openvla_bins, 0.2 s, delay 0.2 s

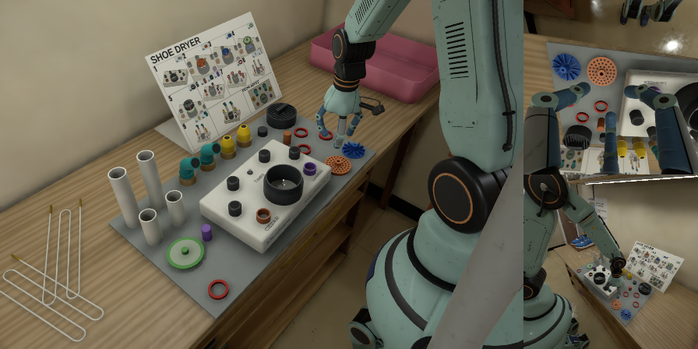R 196 -102 998, -1 72 70, -90 30 -33, 53, tips 0 -42 147, 27 16 147, -27 16 147. Base. Camera 756, 1 -71 -70

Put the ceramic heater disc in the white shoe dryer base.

133 140 145 128 130 130 44 128 133 125 116 121 122 140 121 122 128 128 128
